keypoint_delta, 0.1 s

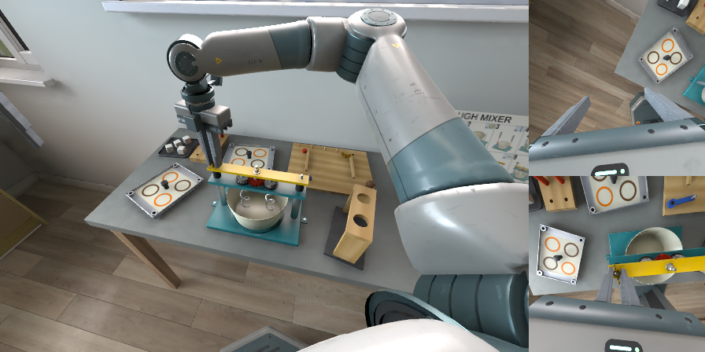R -143 358 428, 0 100 0, 89 0 -45, 16. L -592 255 350, 0 100 0, 93 0 38, 128. Base. Head -22 44. Camera 567, 0 70 72, 100 0 0

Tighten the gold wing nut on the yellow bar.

R500501499518499510481500493 L500500500 B500500500 E501500
